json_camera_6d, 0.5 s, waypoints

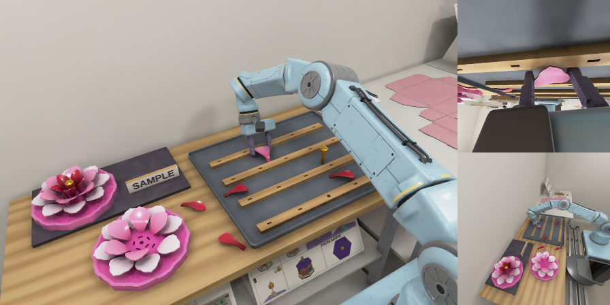R 78 -6 996, 15 97 22, 89 -23 40, 49. Base. Camera 615, -8 -81 -59
{"arm": {"position": [0.078, -0.006, 0.996], "rotation": [-0.438, -0.133, 0.889, 0.887, -0.225, 0.403], "gripper": 0.049}, "base": [0.000, 0.000, 0.000]}

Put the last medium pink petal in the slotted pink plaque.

{"arm": {"position": [0.070, -0.048, 0.960], "rotation": [-0.383, -0.152, 0.911, 0.911, -0.224, 0.346], "gripper": 0.041}, "base": [0.000, 0.000, 0.000]}
